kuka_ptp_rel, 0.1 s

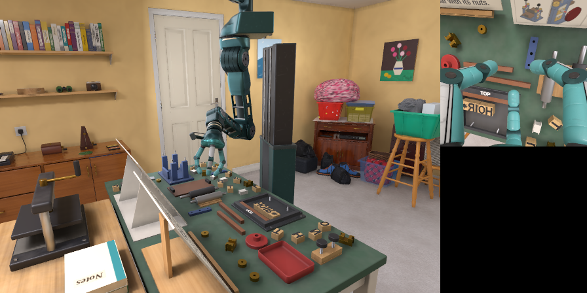R joints -49 -20 141 28 -67 140, 231 261 171, 21 33 -92, -1 -94 -34, 51, tips 0 -34 152, 30 17 153, -29 17 152. Torso joints 792. Base. Camera 285 1223 526, -10 -96 -26, -99 11 -3

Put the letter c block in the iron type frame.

PTP_REL {A1 2.46, A2 3.67, A3 0.22, A4 -1.95, A5 -3.55, A6 1.44}
GRIP(52.2)
